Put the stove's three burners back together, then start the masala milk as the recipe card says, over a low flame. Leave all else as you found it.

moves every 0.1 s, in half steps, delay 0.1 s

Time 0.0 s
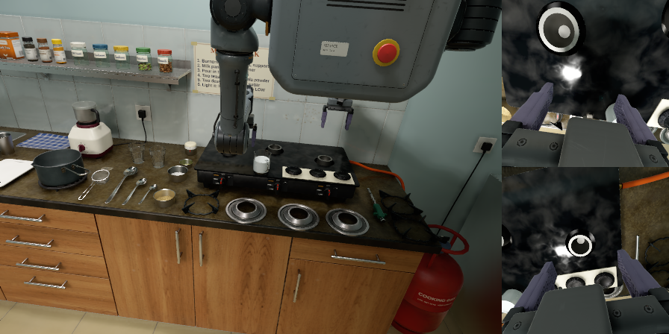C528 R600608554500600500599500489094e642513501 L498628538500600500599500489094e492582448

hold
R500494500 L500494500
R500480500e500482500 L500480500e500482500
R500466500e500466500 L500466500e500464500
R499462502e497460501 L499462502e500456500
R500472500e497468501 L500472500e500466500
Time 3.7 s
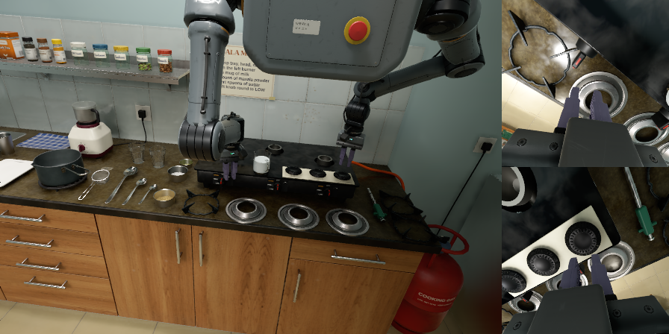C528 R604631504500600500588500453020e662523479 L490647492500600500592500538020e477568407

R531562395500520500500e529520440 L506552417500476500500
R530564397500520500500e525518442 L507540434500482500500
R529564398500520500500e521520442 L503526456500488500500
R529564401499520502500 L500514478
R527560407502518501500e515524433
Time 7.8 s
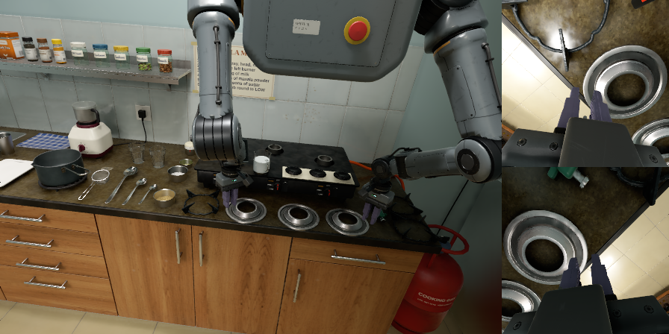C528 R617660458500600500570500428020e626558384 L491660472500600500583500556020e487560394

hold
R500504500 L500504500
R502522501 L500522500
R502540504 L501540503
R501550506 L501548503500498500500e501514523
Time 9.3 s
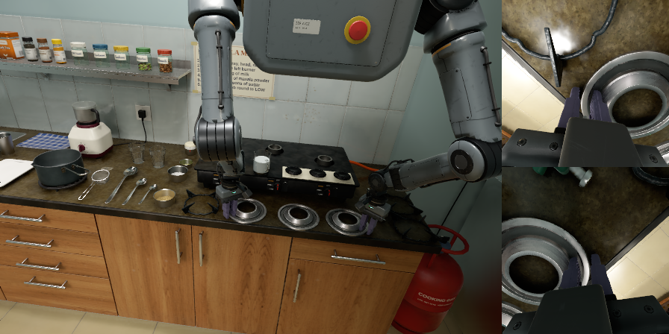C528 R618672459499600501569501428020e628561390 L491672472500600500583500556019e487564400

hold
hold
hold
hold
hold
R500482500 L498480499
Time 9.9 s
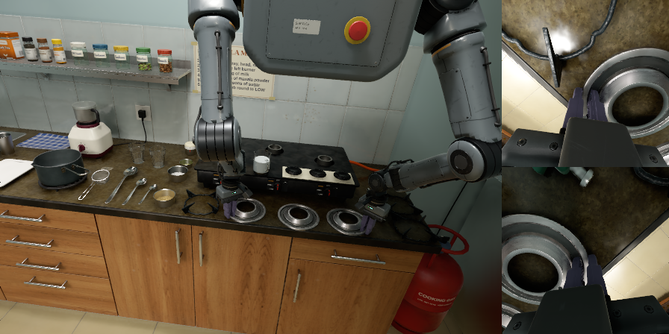C528 R618673459499600501570501428011e628561390 L491673472500600500583500556011e487564400

R502456501 L497454501
R501424503 L495422504
R497402508 L490400510
R496390512 L483390518
R498392518 L476396527
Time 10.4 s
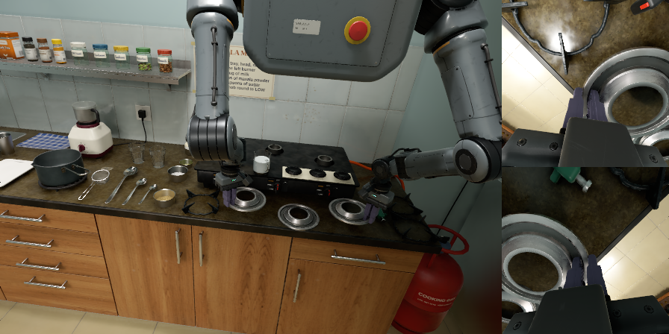C528 R617654460500600501569501428011e622558382 L490654474500600500583500556011e481560393

R498414535 L466424542
R496438555 L453454558
R491458574498500499500 L449472574
R486476595e409540607 L446484589
R483490610e465530597 L446490599
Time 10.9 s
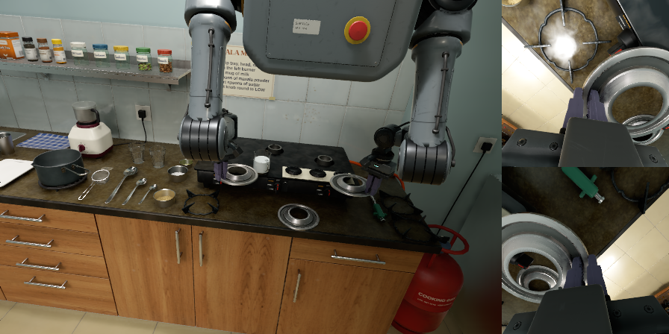C528 R616636471500600501569501428010e595568395 L480639486500600500583500556011e480563399

R483496617e506528594 L453492606
R486496616 L463492610
R484496615 L475492614
R482498614 L487492615
R485498614 L498492615
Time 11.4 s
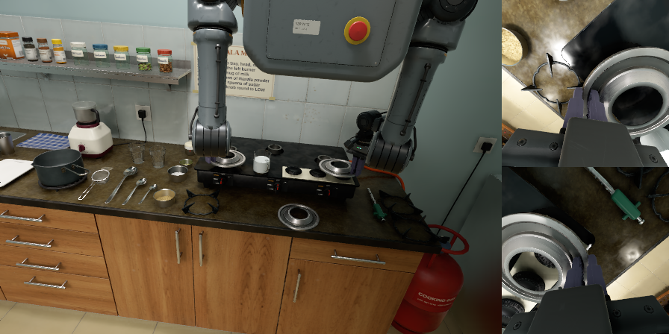C528 R611635505500600500569500428010e597575427 L468636518500600499583501556011e479575433

R486498609 L508494612
R486502602 L513498608
R488512581 L515506588
R493524553 L511520554
R496526524 L506524523
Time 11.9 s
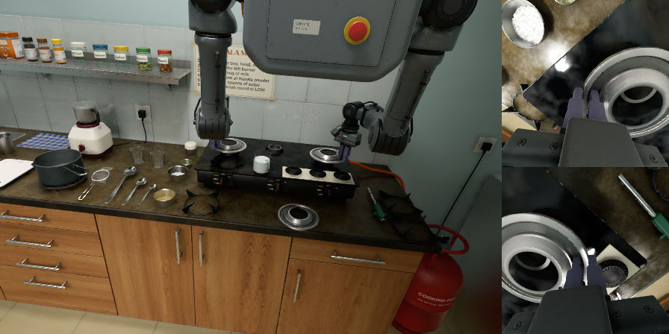C528 R607637532500600500569500428010e607573448 L470637546499600499583501556011e478574458

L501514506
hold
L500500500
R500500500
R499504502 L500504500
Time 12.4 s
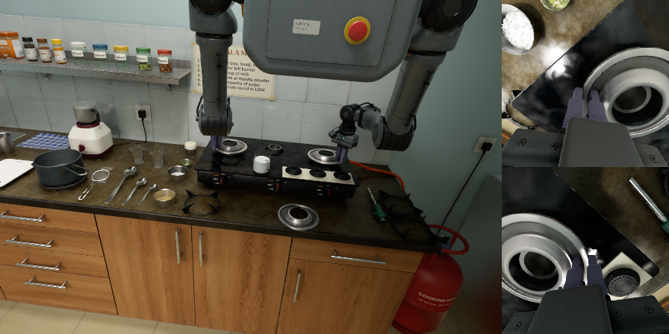C528 R607639533500600500569500428010e608572448 L471639548500600500583501556011e479573459

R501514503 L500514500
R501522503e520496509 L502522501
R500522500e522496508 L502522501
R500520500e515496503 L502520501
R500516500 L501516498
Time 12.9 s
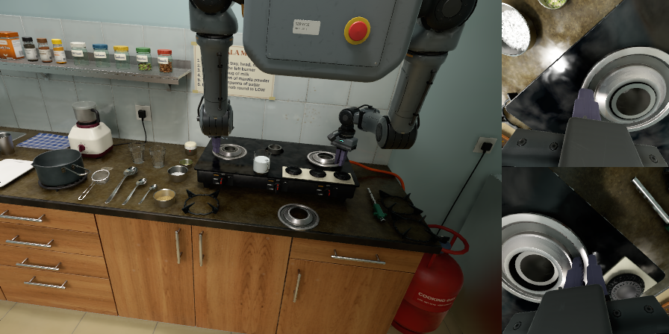C528 R607643534500600500569500428010e612572450 L471643548500600500583500556000e480573460

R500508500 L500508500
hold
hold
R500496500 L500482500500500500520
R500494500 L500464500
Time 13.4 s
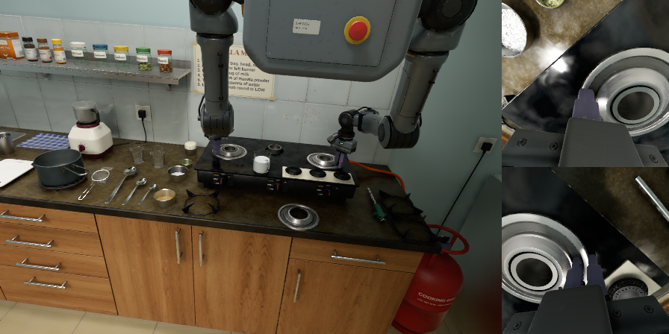C528 R607645534500600500569500428010e613571450 L471645548500600500583500556000e480573460

R499502502 L500460500
R500512500 L500466500
R500510500 L500480500
hold
hold
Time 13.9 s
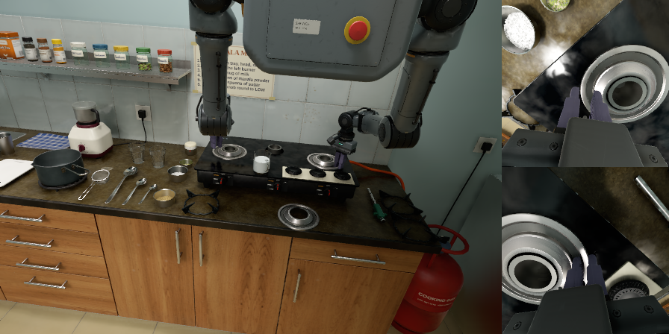C528 R607646534500600500569500428010e614571450 L471637548500600500583500556020e479573459

hold
R500500500
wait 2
R500500500500500500510 L512498479
R500500500500500500505 L526498455
L543504427
L554504411
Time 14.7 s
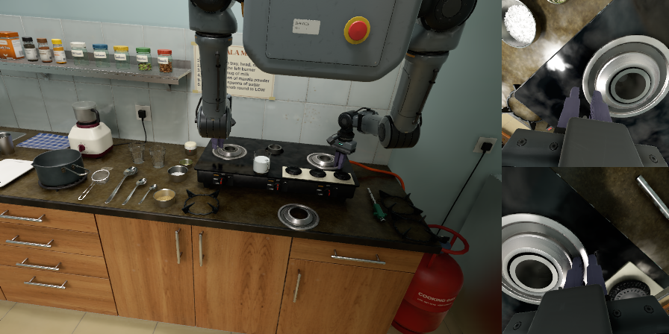C528 R607646534500600500569500428010e614571450 L474636543500600500583500556020e479574454

L562506402
R498498499 L564508403
R500480500 L567508406
R499462502 L569510407
R500456500 L571510408
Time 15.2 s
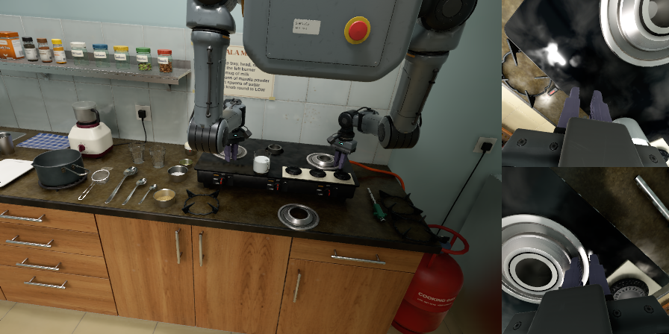C528 R607645534500600500569500428015e612572450 L491638518499600500583500556020e476574430

R500460500 L572510409
R500476500 L576510411
L579512414
L581518417
L582526420
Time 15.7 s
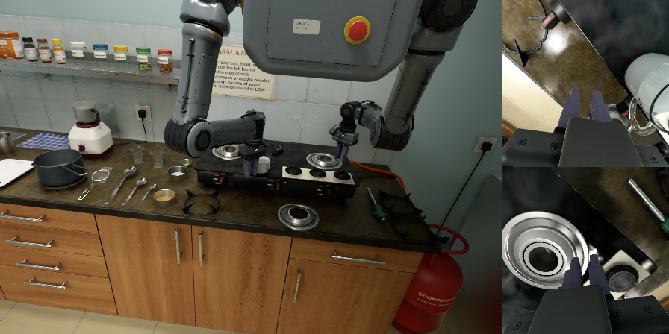C528 R607636534500600500569500428015e607572449 L513641491499600500583501556020e464571419

L580540426
L578552432
L577556437
L572554441
L555542455
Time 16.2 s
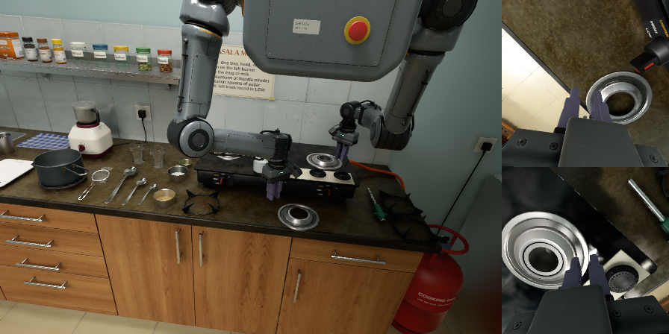C528 R607637534500600500569500428015e607572449 L535654471499600500583501556020e472572420

L538526470
L517512485
L505504496
hold
hold
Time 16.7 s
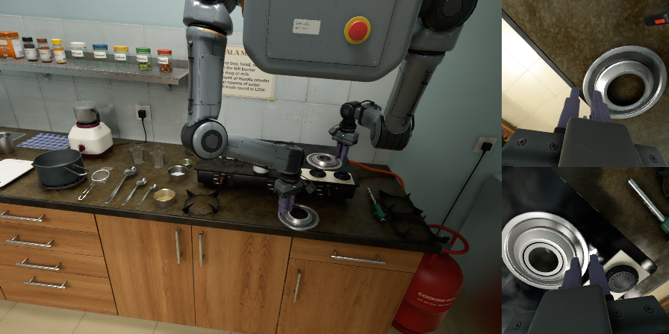C528 R607637534500600500569500428015e607572449 L542659466500600500583500556020e476572419

R500498490500490500540 L502520501
R499494477500480500540 L501542503500502500500
R497492462498470499540 L502552501
R494490452498458499540 L500550500
R494490445500452500540 L500538500501500498500
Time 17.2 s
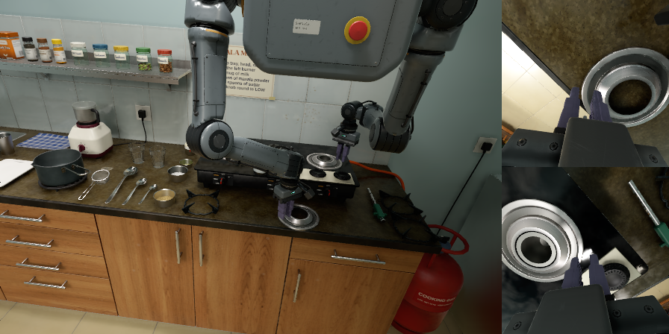C528 R607635529500600500579500438019e605573446 L542667466499600500583501556020e480572419

R496490439500448500540 L500524500
R495492441500450500540 L501512498
R495492451498456499537e463502458
R498494464497468501500e471500465
R498496474499480502500e479500478
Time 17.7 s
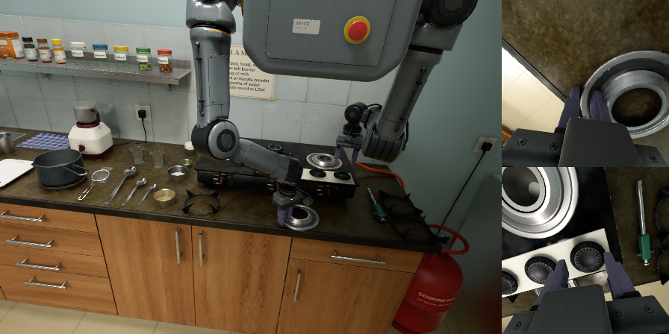C528 R605633514500600501598500480062e596575434 L542672466500600500583499556019e483572418

R501496488500490500500
hold
hold
hold
R499518502 L500506500499500502481
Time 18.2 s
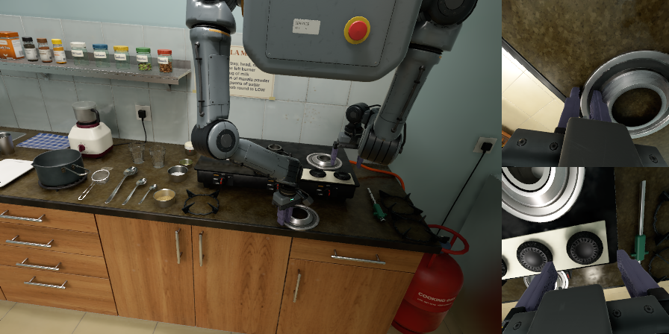C528 R605632510500600500599500490092e593574431 L542672466500600501583499556019e483572418

R499536504
R503544502
R501544503
R500538500
R501526498
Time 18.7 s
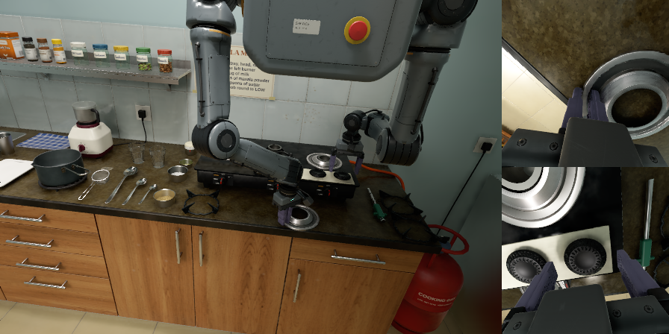C528 R605642511500600500599500489092e609575430 L542673466500600500583500556013e483572419

R501514498
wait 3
R500500500500500500460
R500500500500500500460
R500500500500500500460
hold
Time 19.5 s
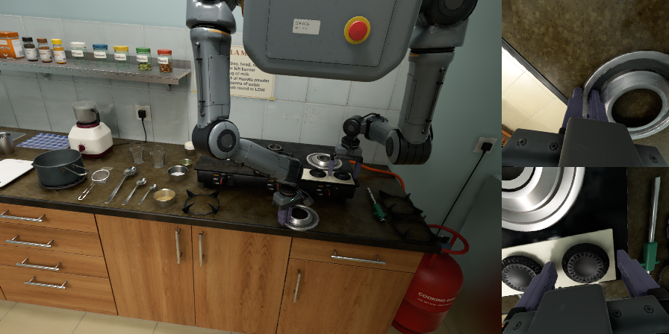C528 R605645511500600500599500489092e612574430 L542673466500600500583500556012e483572419

hold
R500500500500500500460
R500500500500500500460
R500500500500500500490
R500500500500500500490
R501500498500500500490
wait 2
R502500501
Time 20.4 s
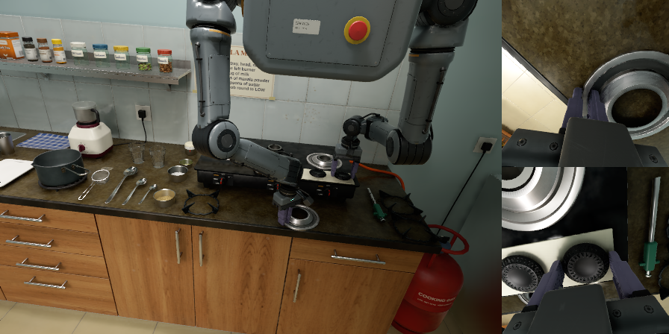C528 R605645511500600500599500489070e612574430 L542673466500600500583500556012e483572419

hold
hold
R501476503 L499478502
R499456509 L499448504
R486462541 L502416511
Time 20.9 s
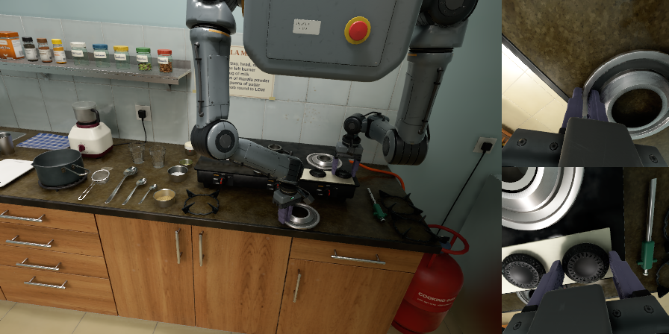C528 R605640512500600500599500489070e605575431 L542667467500600500583500556013e481572418

R479474580 L505396518e450508534
R476482605 L510384528e445512566
R471490609 L508388537e453512594
R472494604 L512412560e485510589
R477496596 L515442588e518508569
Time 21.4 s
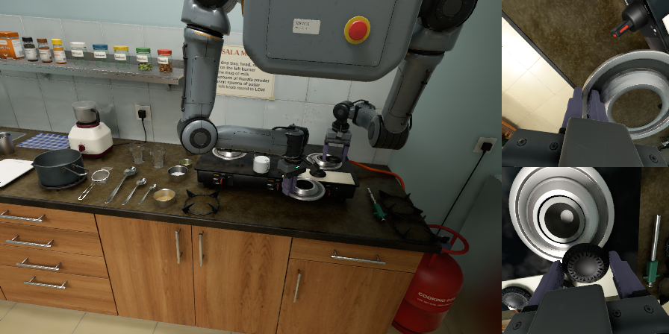C528 R597636537500600499599500489070e607570455 L544639476500600501583500556012e469574436

R483506571 L516468608e545506543
R491514542 L509488618e557504530
R496512517 L500498619e560502529
L494498622e557500537
L485498621
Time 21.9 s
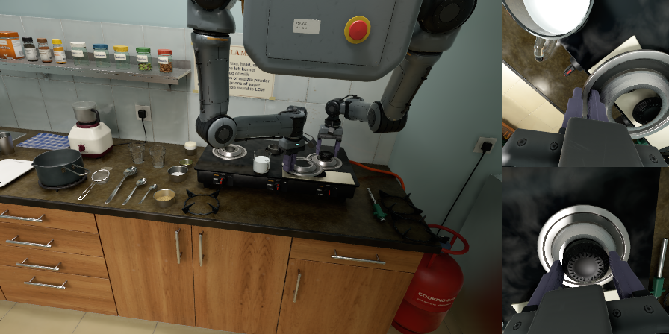C528 R595638548500600500599500489070e610565466 L546635504500600499583501556012e481575445

R498500499 L478498621
L467498618
L459496615
L453496611
L448498607
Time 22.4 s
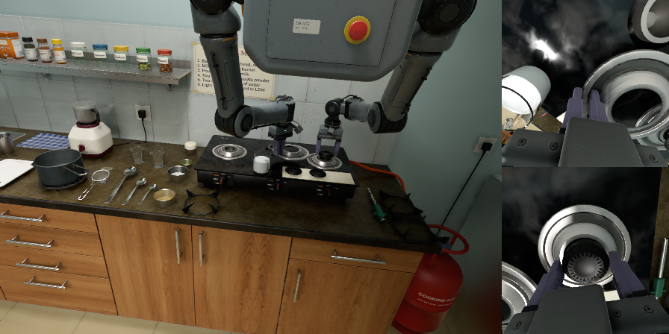C528 R595638548500600500599500489070e610566466 L536635539500600499583501556012e494571462

L444502600
L446506589
L460518562
L478526536
L491520513
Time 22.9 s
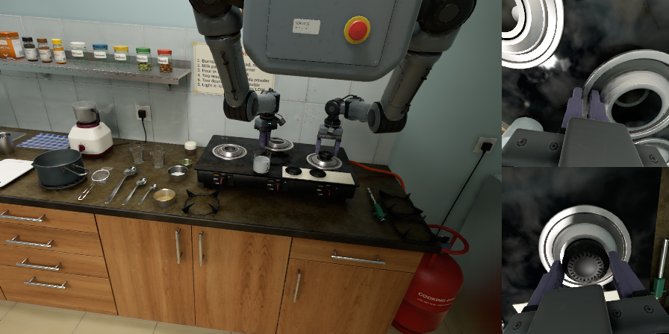C528 R595638548500600500599500489070e610566466 L524639559500600500583501556012e498565477

hold
hold
R499508502 L501510503
R499518502 L499520504
R502520501 L501520503
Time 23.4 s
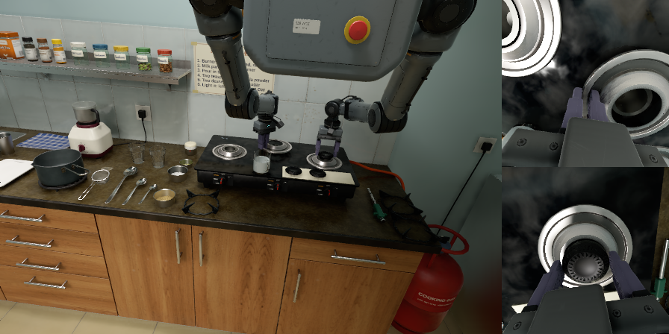C528 R595640548500600500599500489070e610565467 L524642560500600500583500556012e499564478

R503516499 L500518500
R503510499 L500518500
L500516500
L500510500
L500504500
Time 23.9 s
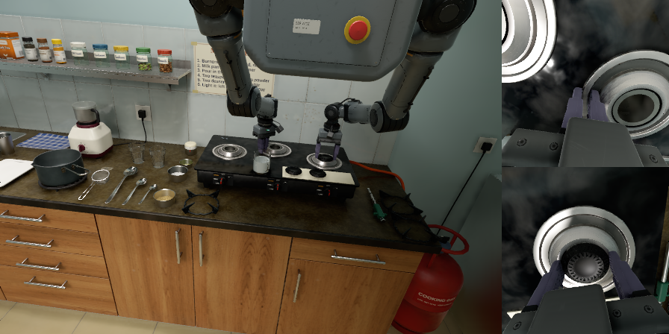C528 R595643548500600500599500489070e611565467 L524646560500600500583500556012e499564479

hold
hold
R500500500500500500522 L500500500498500499510
hold
L500500500500500500500
hold
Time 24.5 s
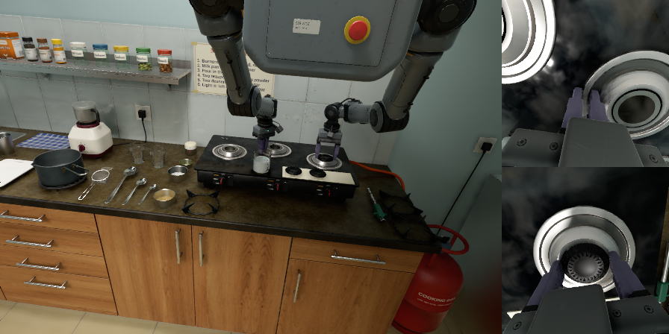C528 R595643548500600500599500489070e611565467 L524646560500600500583500556013e500563479

hold
L500500500500500500492
hold
hold
hold
hold
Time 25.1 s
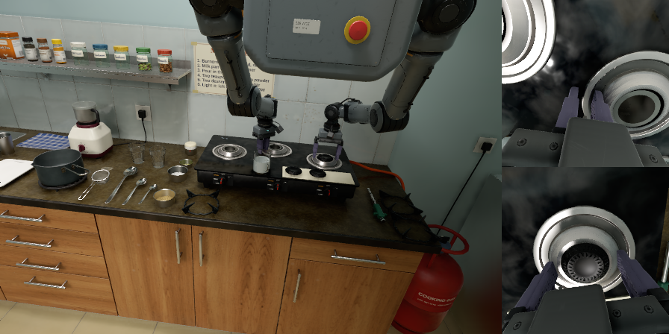C528 R595643548500600500599500489092e611565467 L524646560500600500583500556014e500563479

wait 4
R500496500 L500496500
R498480499 L500480500
R498462499 L500462500
R500456500 L500456500
R500460500 L498460499
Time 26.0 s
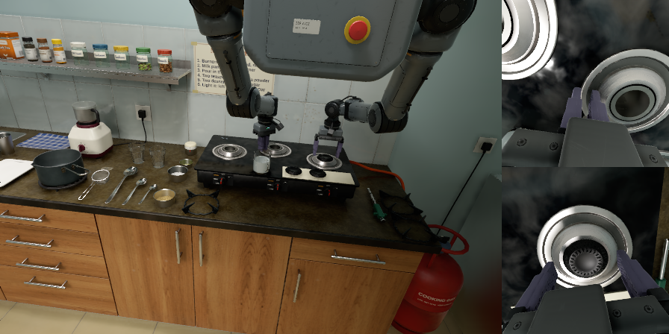C528 R595637548500600500599500489092e609566466 L524641560500600500583500556014e498565477

R500476500 L500476500
L500492500
hold
hold
L499500502
